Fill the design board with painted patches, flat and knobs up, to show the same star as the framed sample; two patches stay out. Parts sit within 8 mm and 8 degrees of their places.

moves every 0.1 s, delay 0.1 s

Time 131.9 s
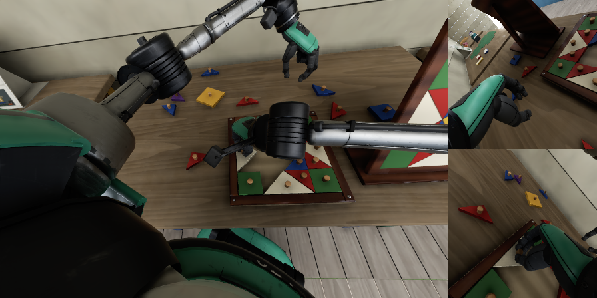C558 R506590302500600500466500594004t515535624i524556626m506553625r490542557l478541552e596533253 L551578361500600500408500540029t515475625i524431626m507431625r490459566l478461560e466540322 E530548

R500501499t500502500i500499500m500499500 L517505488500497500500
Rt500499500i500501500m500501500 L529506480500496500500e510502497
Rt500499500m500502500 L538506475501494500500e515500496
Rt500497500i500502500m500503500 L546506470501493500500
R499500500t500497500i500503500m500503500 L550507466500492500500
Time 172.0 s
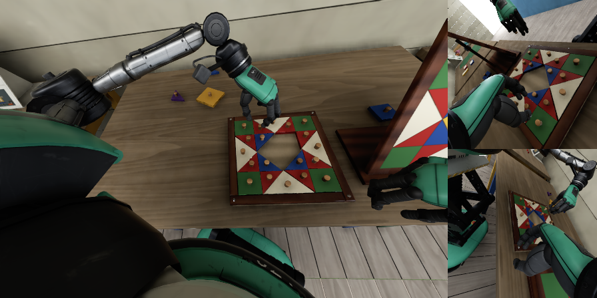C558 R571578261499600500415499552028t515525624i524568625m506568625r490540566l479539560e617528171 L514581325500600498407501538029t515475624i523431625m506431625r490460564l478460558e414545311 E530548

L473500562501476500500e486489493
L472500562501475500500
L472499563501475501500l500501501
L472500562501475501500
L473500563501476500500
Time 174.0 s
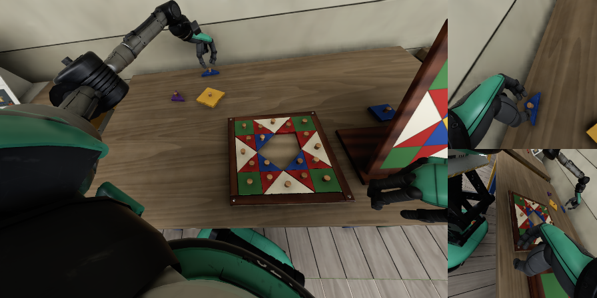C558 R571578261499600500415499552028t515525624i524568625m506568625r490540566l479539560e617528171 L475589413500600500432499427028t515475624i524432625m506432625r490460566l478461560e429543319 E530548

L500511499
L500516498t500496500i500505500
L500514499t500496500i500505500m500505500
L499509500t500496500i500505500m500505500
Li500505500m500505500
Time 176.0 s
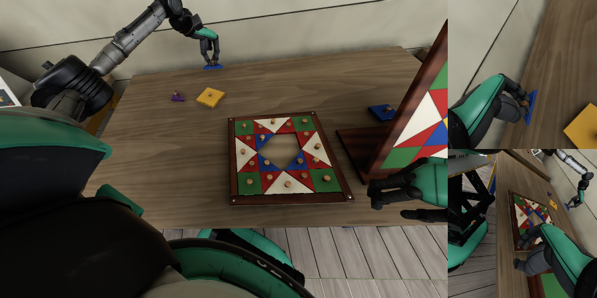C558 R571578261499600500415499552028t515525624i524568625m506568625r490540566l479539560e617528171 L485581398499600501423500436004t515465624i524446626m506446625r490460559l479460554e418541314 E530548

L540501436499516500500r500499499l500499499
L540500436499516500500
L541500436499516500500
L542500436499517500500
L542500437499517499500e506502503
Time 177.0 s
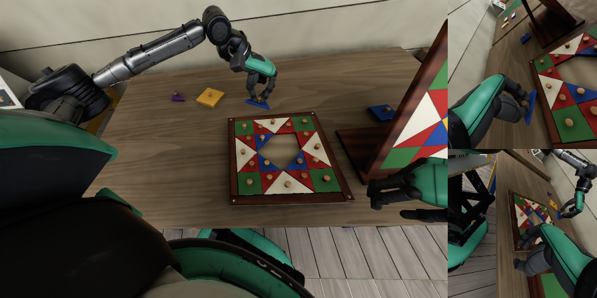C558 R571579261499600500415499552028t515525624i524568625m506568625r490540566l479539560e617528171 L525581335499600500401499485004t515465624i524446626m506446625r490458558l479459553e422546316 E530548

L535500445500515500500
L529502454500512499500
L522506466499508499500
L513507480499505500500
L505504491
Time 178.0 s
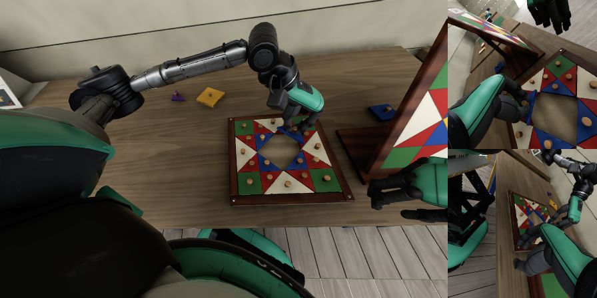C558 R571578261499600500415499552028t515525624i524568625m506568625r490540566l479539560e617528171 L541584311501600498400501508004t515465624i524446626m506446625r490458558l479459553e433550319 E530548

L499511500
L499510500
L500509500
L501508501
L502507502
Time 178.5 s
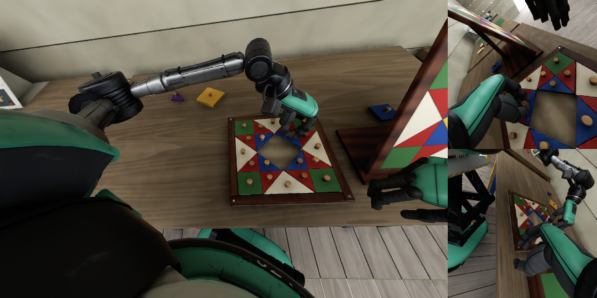C558 R571578261499600500415499552028t515525624i524568625m506568625r490540566l479539560e617528171 L541589311502600496400502508004t515465624i524446626m506446625r490458558l479459553e433552318 E530548

L502505503
L502503502
L501502501
hold
Lt501492498i498505498m500501500r500499499
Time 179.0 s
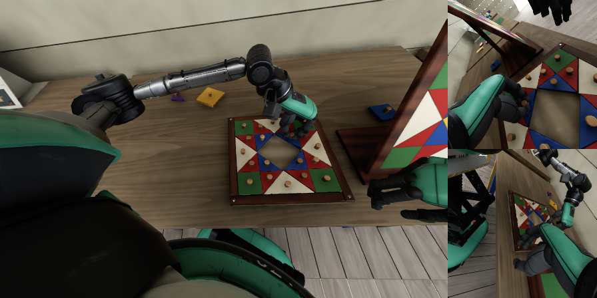C558 R571578261499600500415499552028t515525624i524568625m506568625r490540566l479539560e617528171 L541591312502600496400502508004t516466624i524446626m506446625r490458558l479459553e433553318 E530548

hold
hold
Lt500496499i500503499
L500501500t500501500i500501500m500500499r500501500
Li500499500m500499500
Lt500502500i500498500m500498500
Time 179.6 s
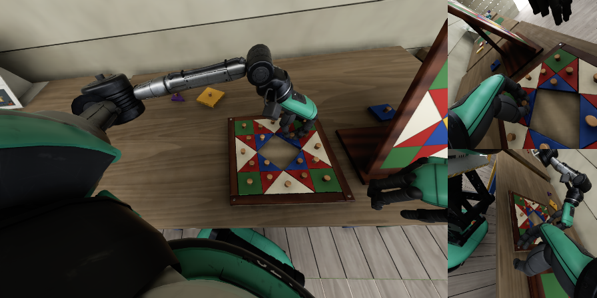C558 R571578261499600500415499552028t515525624i524568625m506568625r490540566l479539560e617528171 L541591312502600497400502508006t516466624i524445626m506445625r490458558l479459553e433553318 E530548

Lt500503500i500497500m500498500
L500500500t500504500i500497500m500497500
L500491500t500510500i500488500m500489500r500500502l500501502
L499481501t499513500i500485499m500488500r500502503l500501504
L495475504t499508500i500490499r500501506
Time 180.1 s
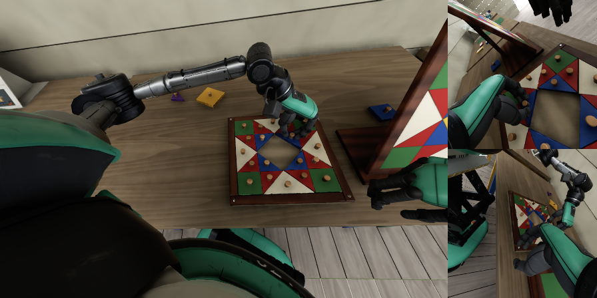C558 R571578261499600500415499552028t515525624i524568625m506568625r490540566l479539560e617528171 L541588312502600496400502508025t515475624i524434626m506436625r490459559l478460554e433552318 E530548

L489477510501499500500t500501500i500497500l500500503
L477484521501498501500t500497500r500500504l500500502
L465490531501497501500
L455497540501496501500r500500502l500500501e461486488
L450499544501496501500
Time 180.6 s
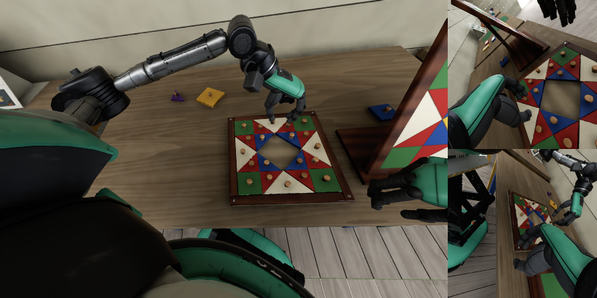C558 R571578261499600500415499552028t515525624i524568625m506568625r490540566l479539560e617528171 L528581324501600498400501504029t515475624i524431626m506431625r491460565l478460558e422546315 E530548

L449499547501496501500l501501502
L449499547501496501500
L448500547501496501500l500501501
L448500547501496500500
L448503547500496500500
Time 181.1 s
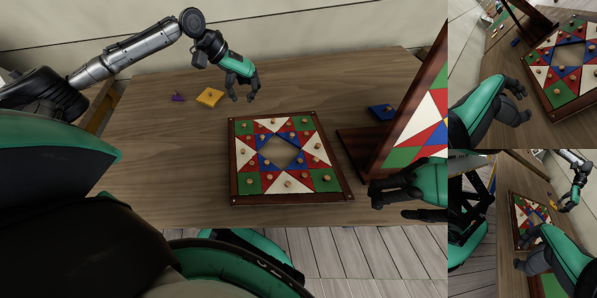C558 R571578261499600500415499552028t515525624i524568625m506568625r490540566l479539560e617528171 L502581348500600500400500497029t515475624i524431626m506431625r490460566l478461560e407541307 E530548

L449506547500496500500
L453511543500496501500
L459514538500497501500e496498496
L470516527500498501500e499499499
L480515518
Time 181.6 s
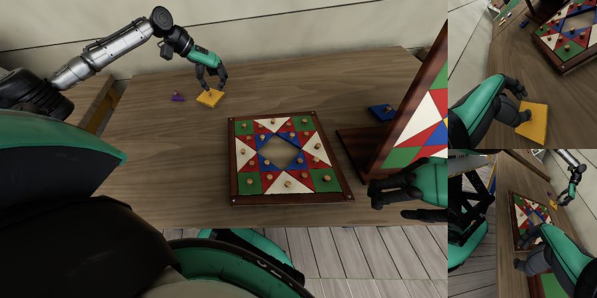C558 R571578261499600500415499552028t515525624i524568625m506568625r490540566l479539560e617528171 L480586368500600500400500492029t515475624i524431626m506431625r490460566l478461560e403540305 E530548

L490511509500499500500
hold
L500500500
hold
hold
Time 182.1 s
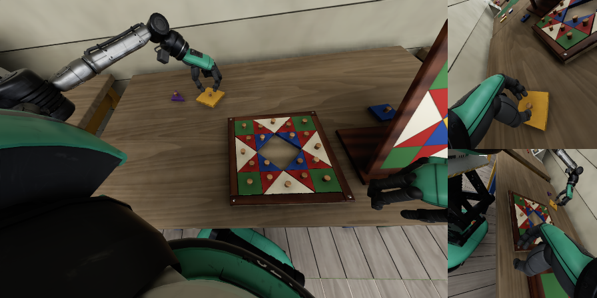C558 R571578261499600500415499552028t515525624i524568625m506568625r490540566l479539560e617528171 L478589370500600500400500491029t515475624i524431626m506431625r490460566l478461560e403540305 E530548

L499507500t500496500i500506500m500504500
L498513500
L498515500i500506499m500504500
L499511500t500497500i500506499m500504500
L500506500t500497500i500505500m500504500
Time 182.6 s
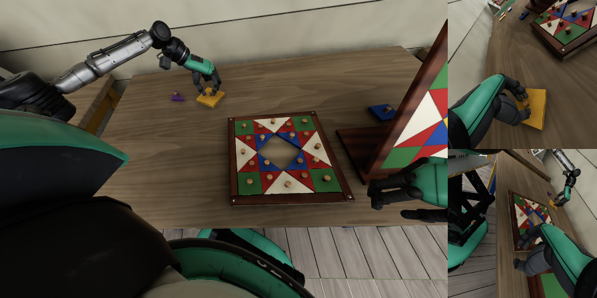C558 R571578261499600500415499552028t515525624i524568625m506568625r490540566l479539560e617528171 L477594370500600499400500491019t515471624i524438625m506436625r490460566l478461560e403541304 E530548

Lt500497500m500504500
Lt500497500i499504500m500504500
Lt500496500i500505500m500504500
Li500505500m500504500
Lt500496500i500505500m500505500
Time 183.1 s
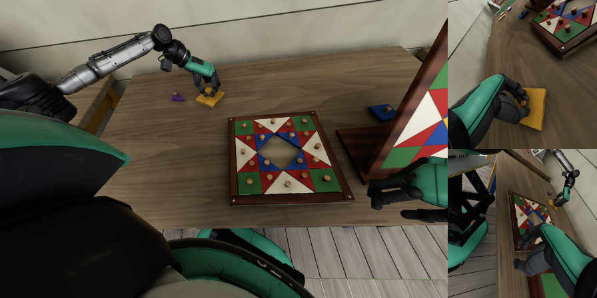C558 R571578261499600500415499552028t515525624i524568625m506568625r490540566l479539560e617528171 L477595370500600500400500491008t515467624i524445626m506442625r490460566l478461560e404541304 E530548

Lt500498500i500505500m500505500
L500498500t500497499i499502499m500501499
L500491500t500493498i499503498m500502498r500500497l501500497
L501484499i499501498m500501498
L504478495t501491498i499504499m500504499
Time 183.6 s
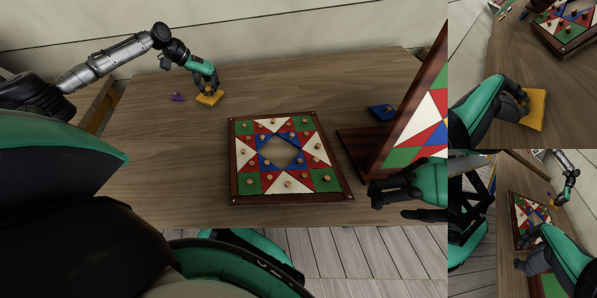C558 R571578261499600500415499552028t515525624i524568625m506568625r490540566l479539560e617528171 L477592370500600500400500491005t515465624i524447625m506443625r491460564l479461557e403541304 E530548

L509477487500501500500t501494499i499503500r500500497l501500498
L518477476500502500500i499504499l500500498
L527479464500504500500r500500497l500500498
L536484454500505500500m500504498r499499498l500499498
L541490448500505500500t500492498
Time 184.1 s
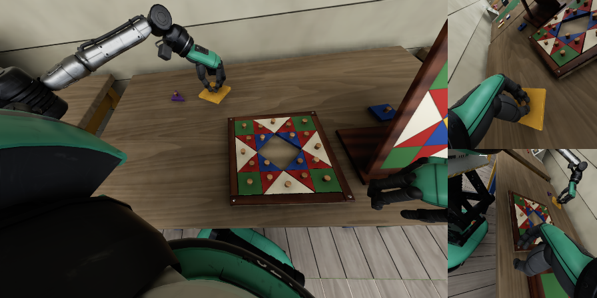C558 R571578261499600500415499552028t515525624i524568625m506568625r490540566l479539560e617528171 L488582356500600500400500496004t515465625i524448625m506444626r491460560l479461554e402538303 E530548

L543495445500505500500r499499498
L543499443499505500500r500499498l500499499e508502507
L544500443499505500500
L544500444500506500500
L544499444500506500500
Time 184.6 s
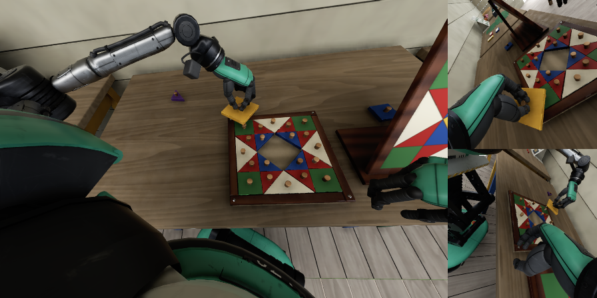C558 R571578261499600500415499552028t515525624i524568625m506568625r490540566l479539560e617528171 L510580329500600500400500504004t515465625i524448625m506443626r490459558l478459553e407540307 E530548

L543500444500505500500
L540500448499505500500
L535500454500504499500
L526504465500503500500e527508511
L518507476500502500500
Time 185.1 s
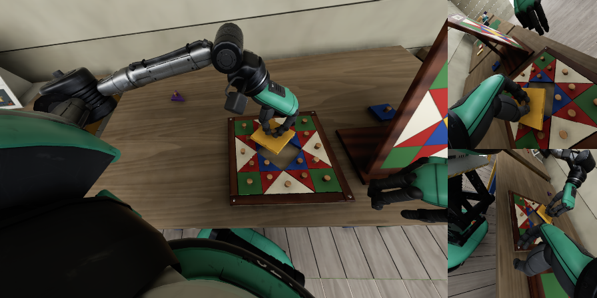C558 R571578261499600500415499552028t515525624i524568625m506568625r490540566l479539560e617528171 L528581305499600500401499512004t515465625i524448625m506443626r490459558l478459553e422547315 E530548

L509506488
hold
hold
hold
L500504499500501500500
L500509498501501500500
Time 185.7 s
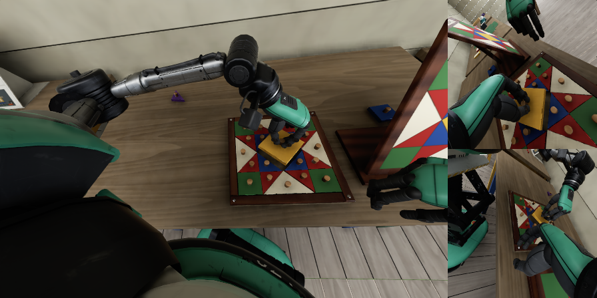C558 R571579261499600500415499552028t515525624i524568625m506568625r490540566l479539560e617528171 L531583302499600500401499513004t515465625i524448625m506443626r490459558l478459553e425549316 E530548

L500512499
L500511500
L500511500
L500509500
L500508500
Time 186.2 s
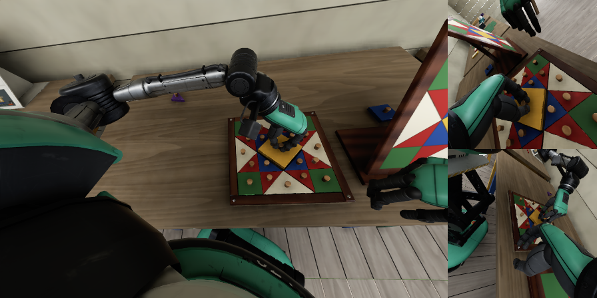C558 R571579261499600500415499552028t515525624i524568625m506568625r490540566l479539560e617528171 L531589301499600501401499514004t515465625i524448625m506443626r490459558l478459553e425551315 E530548

L500506500
L500505500
L500503500t501492497i499502499m500505497r500499499l500500499
hold
hold
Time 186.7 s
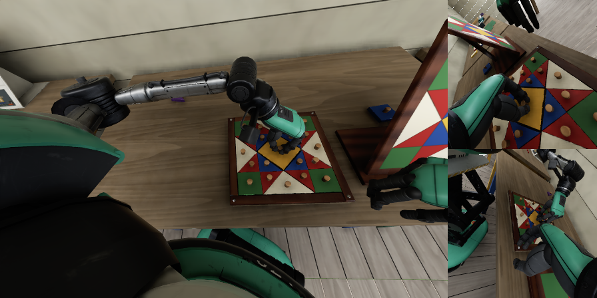C558 R571579261499600500415499552028t515525624i524568625m506568625r490540566l479539560e617528171 L531591301499600501401499514004t515465624i524447625m507443625r490458557l478459552e425552315 E530548

hold
L499502500t501495499i500502500m499504499
Lt500498500i500501500m500501500
L500503500t500501500i500499500m500499500
Li500498500m500498500
Lt500502500i500497500m500498500
L499501500t500503500i500496500m500497500
L499492500t500507500i501491500m500493500r500501501l500500501
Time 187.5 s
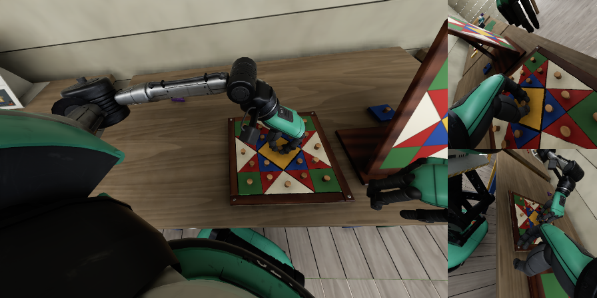C558 R571579261499600500415499552028t515525624i524568625m506568625r490540566l479539560e617528171 L531591301500600501401499514006t515465624i524447625m506442625r490458557l478459552e425552315 E530548

L500482501t500513500i501484500m500488500r500501502
L500476505500498500500t500509500i500486500r500502506l501502505
L500478511500496500500t500504500i499492500m500496500
L500484526500492500500t500499500i499499500r500500504l500500503
L500488540499488500500r500500502l500500503
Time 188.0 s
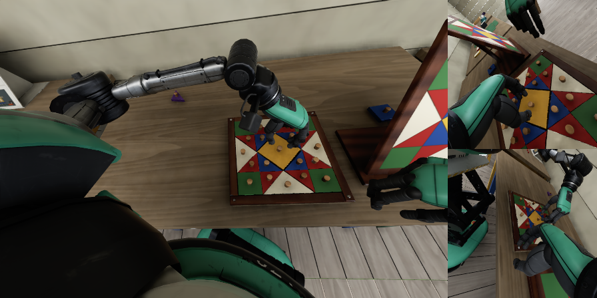C558 R571579261499600500415499552028t515525624i524568625m506568625r490540566l479539560e617528171 L531583304499600501401499510030t515476624i524430625m506431625r490460563l479461557e425548316 E530548

L500487551499485499500r500500502l500500502e498490502
L499482556500483499500r500500502
L499478558500482500500r500500502l501500501
L500476557500483500500
L501478553500484500500
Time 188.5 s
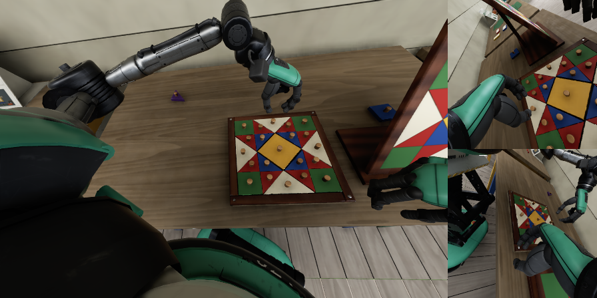C558 R571578261499600500415499552028t515525624i524568625m506568625r490540566l479539560e617528171 L531575331500600499402499483028t515475624i523432625m506431625r490460565l479461559e426544318 E530548

L500480547501485500500
L500484537501488500500
L500488527501492500500
L500494514
L500498505501498500500
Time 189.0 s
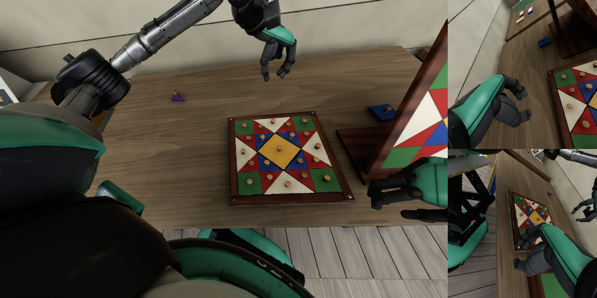C558 R571578261499600500415499552028t515525624i524568625m506568625r490540566l479539560e617528171 L531566350500600499407499463028t515475624i523432625m506431625r490460566l479461559e431541320 E530548

hold
hold
hold
hold
hold
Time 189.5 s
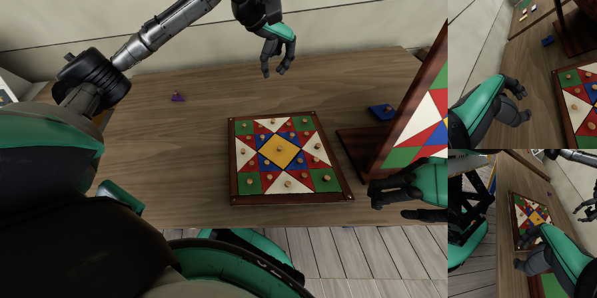C558 R571578261499600500415499552028t515525624i524568625m506568625r490540566l479539560e617528171 L531566351500600500407500462028t515475624i523432625m506431625r490460566l479461559e431541320 E530548

hold
hold
hold
hold
hold
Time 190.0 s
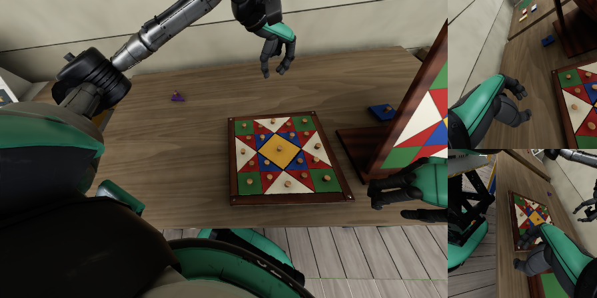C558 R571578261499600500415499552028t515525624i524568625m506568625r490540566l479539560e617528171 L531566351500600500407500462028t515475624i523432625m506431625r490460566l479461559e431541320 E530548

done
